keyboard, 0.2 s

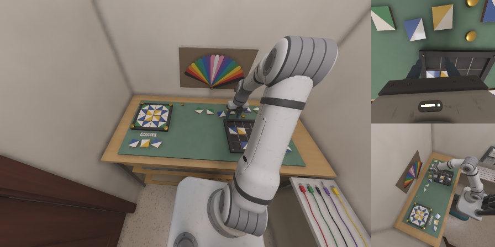R 303 598 531, 0 100 0, 100 0 8, 58. Base. Camera 672, 0 78 62, 100 0 0

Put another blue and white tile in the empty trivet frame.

> a23 f3 w36 q2
